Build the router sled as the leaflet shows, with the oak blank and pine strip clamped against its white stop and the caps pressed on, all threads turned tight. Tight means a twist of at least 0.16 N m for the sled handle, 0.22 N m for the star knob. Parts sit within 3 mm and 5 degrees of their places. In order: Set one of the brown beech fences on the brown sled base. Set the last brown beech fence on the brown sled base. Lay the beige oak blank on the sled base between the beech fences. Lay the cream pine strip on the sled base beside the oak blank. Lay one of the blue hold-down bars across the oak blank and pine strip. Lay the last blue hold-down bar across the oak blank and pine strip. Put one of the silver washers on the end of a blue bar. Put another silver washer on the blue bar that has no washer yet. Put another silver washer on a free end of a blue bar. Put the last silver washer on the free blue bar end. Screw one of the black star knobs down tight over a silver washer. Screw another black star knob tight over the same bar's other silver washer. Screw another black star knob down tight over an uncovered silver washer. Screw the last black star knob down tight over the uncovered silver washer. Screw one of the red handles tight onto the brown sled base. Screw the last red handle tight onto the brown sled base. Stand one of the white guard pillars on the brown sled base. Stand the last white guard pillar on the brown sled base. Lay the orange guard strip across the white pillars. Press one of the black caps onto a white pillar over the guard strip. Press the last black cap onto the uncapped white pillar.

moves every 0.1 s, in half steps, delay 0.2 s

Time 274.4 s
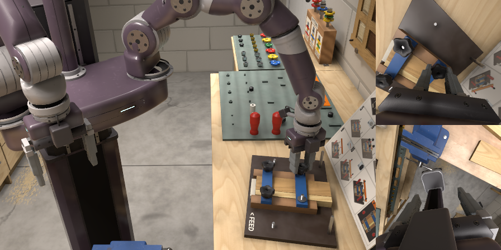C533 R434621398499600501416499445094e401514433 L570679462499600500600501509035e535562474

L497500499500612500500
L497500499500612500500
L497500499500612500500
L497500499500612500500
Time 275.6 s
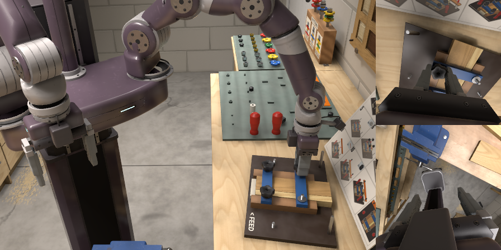C533 R434621398499600501416499445094e401514433 L571679462499600500493500400035e535563474

hold
hold
L498496501500496500500
L498496501500474500500
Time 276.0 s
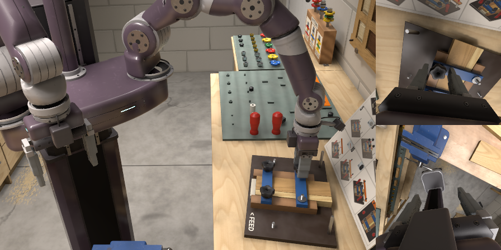C533 R435621398499600501416499446094e401514433 L570679462499600500493500400049e535563474

L498496501500444500500
L498496501500418500500
L498496501500400500500
L497498499500394500500
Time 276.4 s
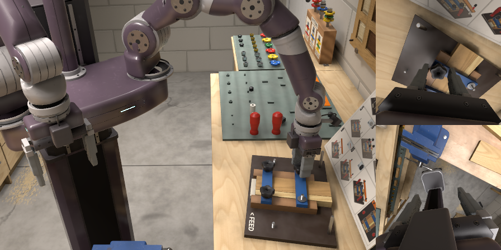C533 R435621398499600501416499445094e401514433 L570679462499600500531501405049e536563474

L497498499502392499500
L498498501502392499500
L496496502500392500500
L496496502500392500500
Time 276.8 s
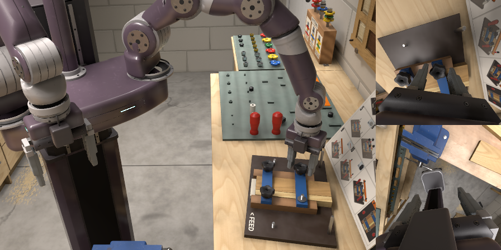C533 R435621398499600501416499445094e401514433 L570679462499600501591501458049e535563474

L498498501500392500500
L497498499500392500500
L497498499500392500500
L498498501502392499500
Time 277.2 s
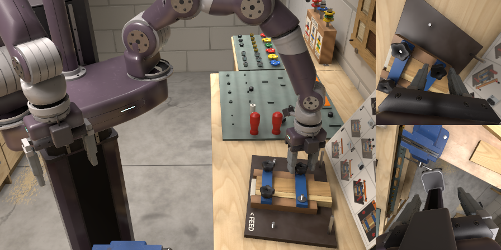C533 R435621398499600501416499445094e401514433 L570679462499600500593501538049e535563474

L498498501502390499500
L496498500499390498500
L496496500499392498500
L498496501500394500500
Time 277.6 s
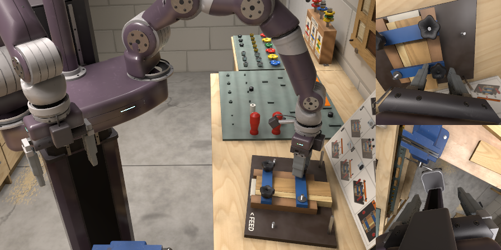C533 R435621398499600501416499445094e401514433 L570679462499600500535500594049e535563474

L498498501500392500500
L498498501500390500500
L498498501500392500500
L498498501499392498500
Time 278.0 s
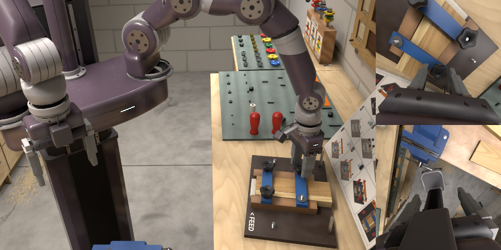C533 R435621398499600501416499445094e401514433 L570679462499600501455499589049e535563474

L496498500499390498500
L496496500500392500500
L498496501500396500500
L498498501500410500500
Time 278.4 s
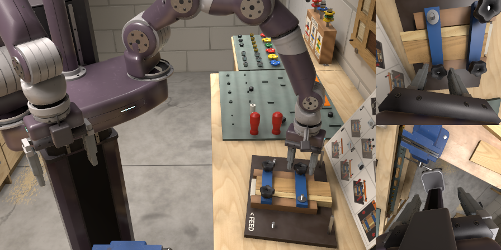C533 R435621398499600501416499445094e401514433 L570679462499600500404499528049e535562474

L497498499500430500500
L497498499500460500500
L496498502500488500460
L496498502499500498460
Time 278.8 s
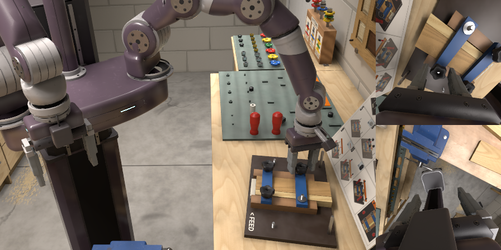C533 R435621398499600501416499446094e401514433 L570679461499600500403499476049e535563474

L498496501499502498460
L498496501500500500490
L498496501502500499490
L498496501502500499490
